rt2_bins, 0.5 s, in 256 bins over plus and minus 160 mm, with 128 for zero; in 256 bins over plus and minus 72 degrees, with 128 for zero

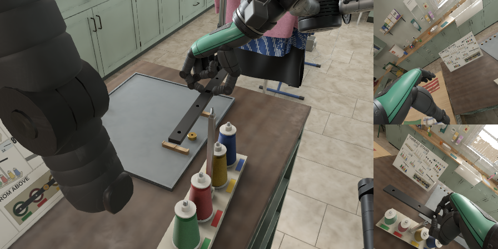R 452 62 295, -2 12 -99, 100 -5 -2, 7, tips 18 31 107, 18 61 108, 6 44 63, -10 41 57, -21 39 54. L 416 503 564, 1 1 -100, -100 0 -1, 96, tips 15 12 123, 21 -106 124, 4 -106 125, -13 -107 122, -28 -104 102. Base. Camera 316 548 621, 27 -74 -62, -94 -34 -1

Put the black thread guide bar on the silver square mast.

0 120 131 118 128 128 128 255 128 128 128 128 128 128 128 128 128 128 128 128 128 128 128 128 128 128 128 128 128 0 128 128 128 128 128 128 128 128 128 128 128 128 128 128 128 128 128 128
